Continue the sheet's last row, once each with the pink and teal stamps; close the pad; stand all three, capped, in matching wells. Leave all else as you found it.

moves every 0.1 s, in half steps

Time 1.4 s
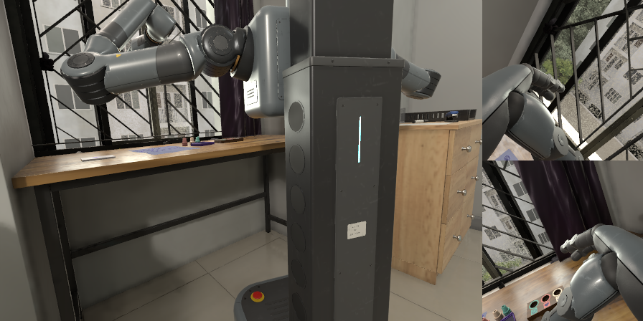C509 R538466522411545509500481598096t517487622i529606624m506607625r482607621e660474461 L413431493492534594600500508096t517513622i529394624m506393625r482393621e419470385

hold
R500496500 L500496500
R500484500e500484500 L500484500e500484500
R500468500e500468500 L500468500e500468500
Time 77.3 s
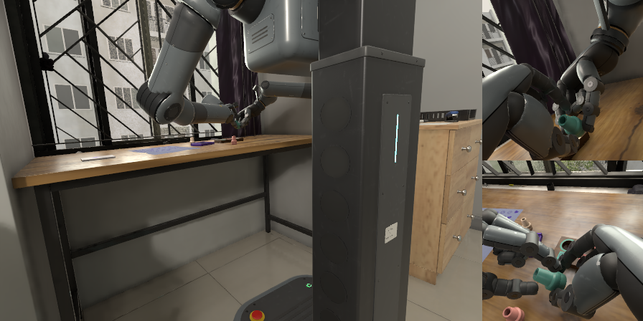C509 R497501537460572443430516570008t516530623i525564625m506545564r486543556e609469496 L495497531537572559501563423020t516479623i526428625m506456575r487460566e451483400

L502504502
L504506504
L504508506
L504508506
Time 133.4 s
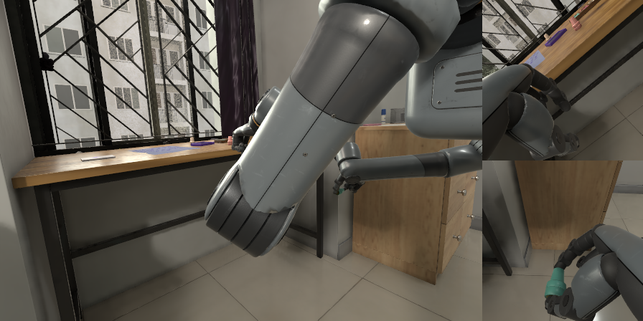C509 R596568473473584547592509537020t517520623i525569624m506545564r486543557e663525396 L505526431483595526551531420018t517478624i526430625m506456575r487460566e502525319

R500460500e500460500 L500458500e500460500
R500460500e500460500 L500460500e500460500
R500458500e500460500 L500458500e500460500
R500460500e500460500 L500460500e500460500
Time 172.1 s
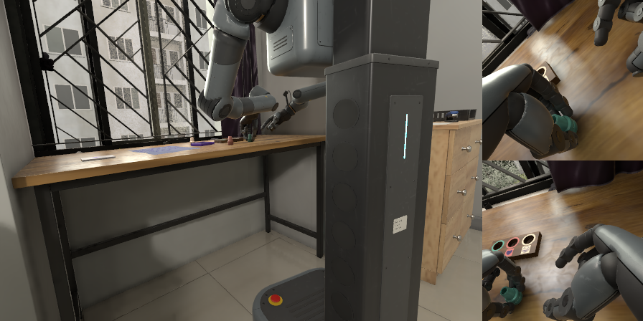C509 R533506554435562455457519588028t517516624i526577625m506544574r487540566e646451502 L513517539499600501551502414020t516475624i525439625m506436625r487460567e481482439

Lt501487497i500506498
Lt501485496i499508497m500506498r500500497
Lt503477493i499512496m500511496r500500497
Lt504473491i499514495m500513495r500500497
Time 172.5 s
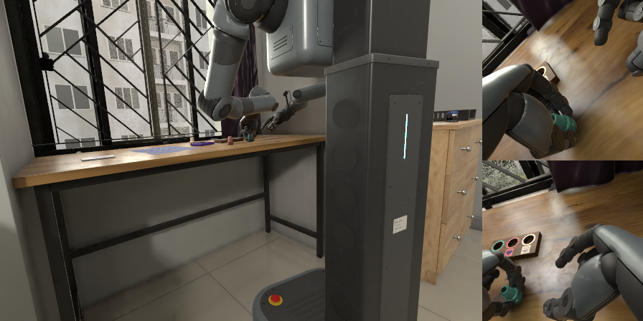C509 R533506554435562455457519588028t517516624i526577625m506544574r487540566e646451502 L513517539499600501551502414018t516472623i525440625m506436624r487460563e481482439

Lt504472490i499515495m500514494r500500497
Lr500500497
hold
Li499515494r500499498
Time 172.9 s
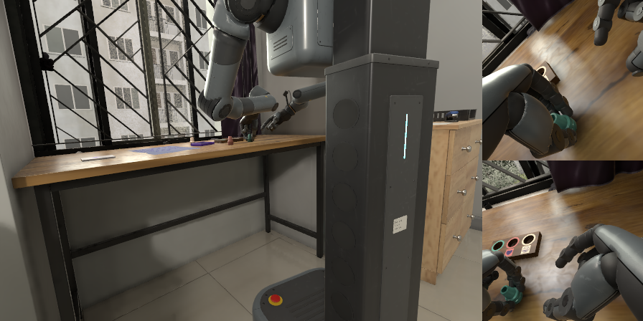C509 R533506554435562455457519588028t517516624i526577625m506544574r487540566e646451502 L513517539499600501551502414017t516471623i525440625m506437624r487460559e481482439

hold
hold
Lt505463483i498520491m500518491r500499499
Lt506461482i498521491m500519491
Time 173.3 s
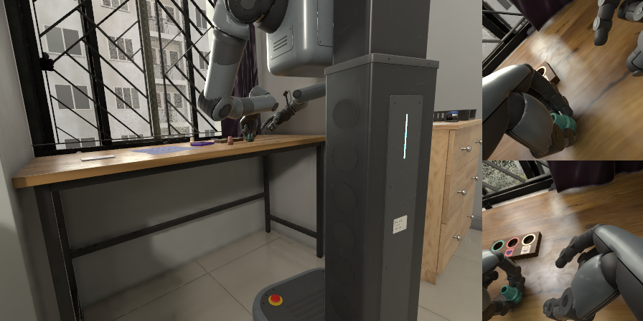C509 R533506554435562455457519588028t517516624i526577625m506544574r487540566e646451502 L513517539499600501551502414016t516471623i525440625m506437624r487458558e481482439

Lt506461481m500520490r500499499
Lr500499499
hold
hold
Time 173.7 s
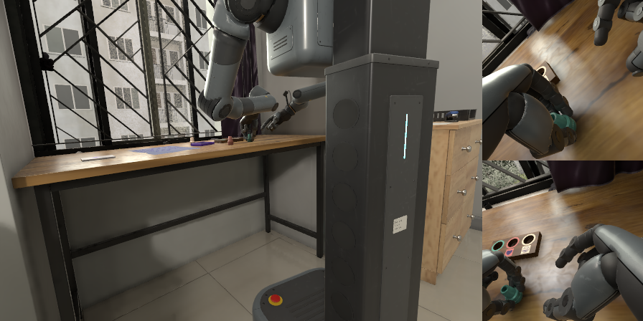C509 R533506554435562455457519588028t517516624i526577625m506544574r487540566e646451502 L513517539499600501551502414016t516471623i525440625m506437624r486457557e481482439

R493492490500514498500 L498480500500498500500
R487482479500528498500 L498460502498494498500
R482476471500534500500 L496460504493486490500e500482524
R480476473502534500500 L492474505489478483500e494474530
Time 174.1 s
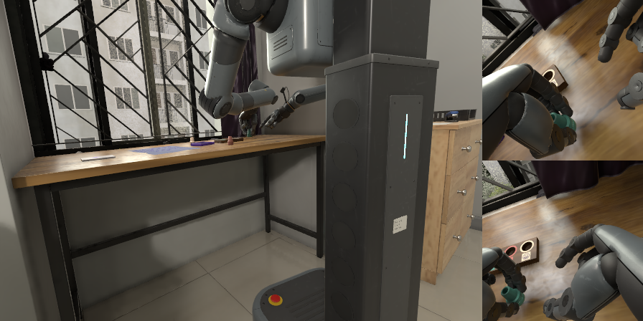C509 R531503551429562466472520594028t517516624i526577625m506544574r487540566e649455498 L512511540503600499555498417016t516471623i525440625m506437624r486457557e481481441

R480478477502534498500 L488484507485474481500e494472530
R480482477500534498500 L488488507485474481500e496474530
R478486475500534500500 L490490507485474481500e494474528
R478490475502534500500 L490492507485472481500e494474524
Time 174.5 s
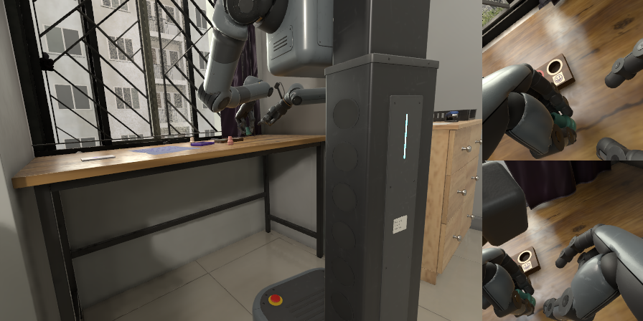C509 R526498546423563488501520598028t517516624i526577625m506544574r487540566e646469491 L511508541520597489570478432016t516471623i525440625m506437624r486457557e480475448

R476494476502534498500 L490494507487472481500e494474522
R476502476500534498500 L490496505487474481500e493474520
R474508476500534498500 L490494505485474481500e493474519
R472512476502534498500 L490494507485474481500e495474518
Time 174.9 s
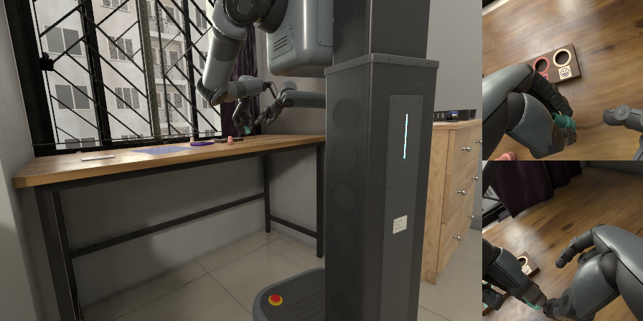C509 R521499542424564508526519594028t517516624i526577625m506544574r487540566e636481485 L509507542537591484578460451016t516471623i525440625m506437624r486457557e479469452

R472514476502532498500 L490496507487474481500e499480516
R476512478502528500500 L488496505487474481500e499482514
R485508485500518500500 L490496505485474481500e499480512
L492496505487474481500e501482512
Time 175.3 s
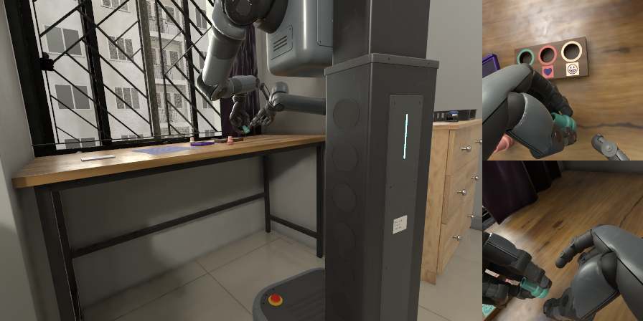C509 R517501538427564522543519588028t517516624i526577625m506544574r487540566e626487481 L508506543553583483578444472016t516471623i525440625m506437624r486457557e478464456

L496496502491484489500e502492506
hold
hold
R500498500
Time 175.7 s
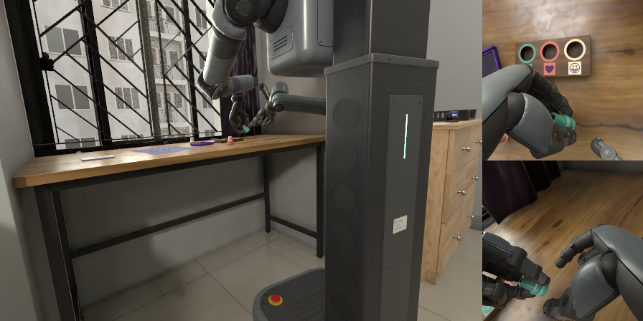C509 R517501538427564522542519589028t517516624i526577625m506544574r487540566e625487481 L507506543557581484577441477016t516471623i525440625m506437624r486457557e479463457

R496502502t500503500i500497500
R483514509502498496500
R469526514504496494500t500508499i499492499m500500498r500500498
R467528512t500501500i500499500m500500501r500500501
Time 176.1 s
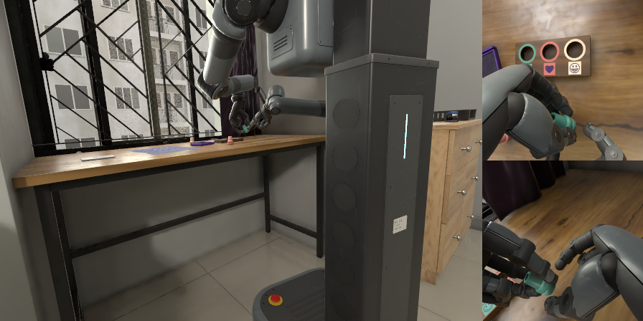C509 R512505541428566521541516590020t517521624i526571624m506544574r487540566e622487483 L507506543556581483578441477016t516471623i525440625m506437624r486457557e479463457

R472524508t500507499i499494499m500500499r500500499
R484512503t500498500i500502500m500500501r500500501 L500500500
hold
R502500500 Lt507462482
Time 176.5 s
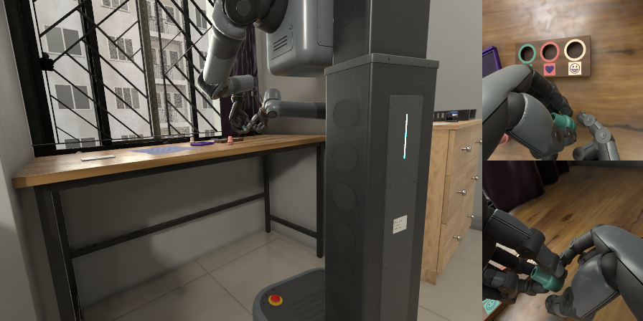C509 R509507541428566521541516590021t517520623i526572624m506544574r487540566e618488483 L507506543556581483578441477016t516471623i525440625m506437624r486457557e479463457

hold
hold
hold
Rt500505500i500497500
R498498500
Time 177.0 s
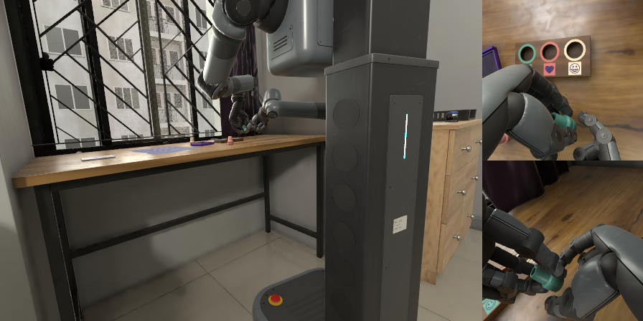C509 R509507541428566521541516590022t517520623i526573624m506544574r487540567e619488483 L507506543557581483578441477016t517471623i525440625m506437624r486457557e479463457

Rt500505500
Rt500504500i500497500
R500500500t500504500
Ri500497500
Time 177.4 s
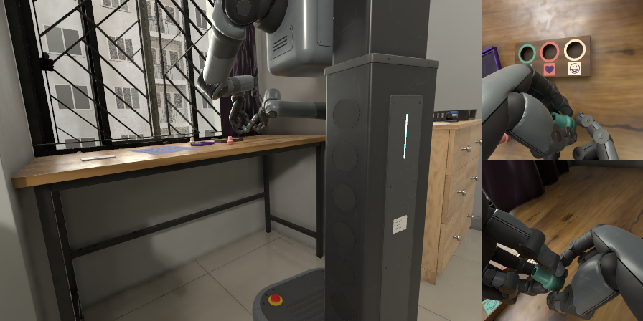C509 R509507541428566521541516590013t517526623i525568624m506544574r487540567e618488483 L507506543557581483578441477016t517471623i525440625m506437624r486457557e479463457

Rt500504500i500497500
Rt500499500
Rt500502500i500499500
Rt501514496i499488496m500500498r500500498
Rt502526491i498477491m500500497r500500497
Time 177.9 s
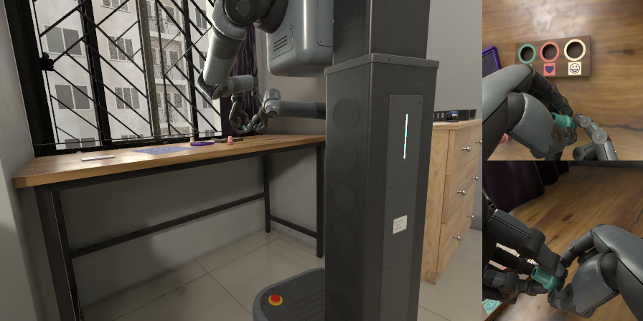C509 R509507541428566521541516590009t517529623i525566624m506544574r487540566e618488483 L507506543557581483578441477016t517471623i525440625m506437624r486457557e479463457

Rt504531488i498472488
Rt505529488m500500497r500500497
Ri498472488m500500497r500500497
Rm500500497
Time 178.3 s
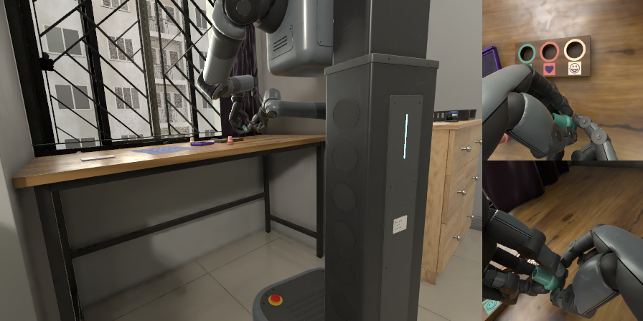C509 R509507541428566521541516590007t515531623i525565624m506544570r487540562e618488483 L507506543557581484578441477016t517471623i525440625m506437624r486457557e479463457

Rt507528489m500500497r500500497
hold
Ri498471487m500500497r500501497
hold
Rm500500497r500501498 L498498500
L496494500
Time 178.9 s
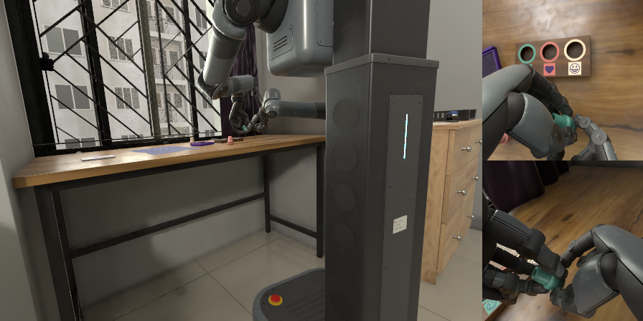C509 R509507541428566521541516590007t515531623i525565624m506544565r487541558e618488483 L507506543557581484578441477016t517471623i525440625m506437624r486457557e479463457

L494490502
Rm500501499r500501499 L490488503
L490488503
L492490503
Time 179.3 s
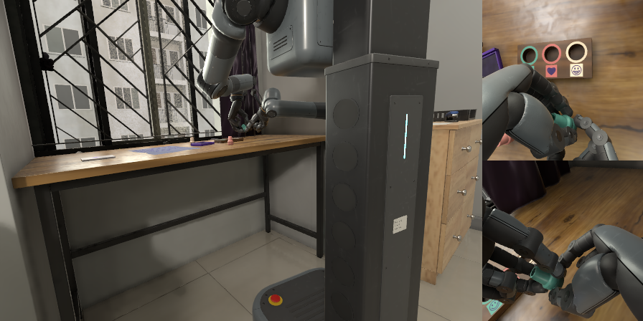C509 R509506541427565521541516590008t517530623i525565624m506545563r486542557e618488484 L506505544557581483577441477016t517471623i525440625m506437624r486457557e478463457

hold
hold
L492488503
L490486503
L488484505
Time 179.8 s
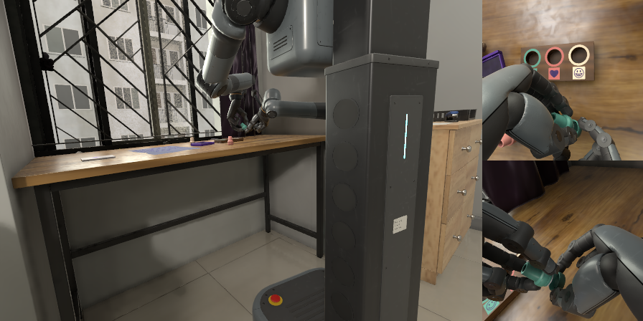C509 R509507541428566521541516590007t515531623i525565624m506545563r486542556e618488483 L505503544556581484578441477016t517471623i525440625m506437624r486457557e478462457

L494492502
L498496500
hold
Rt509529488 L500500500
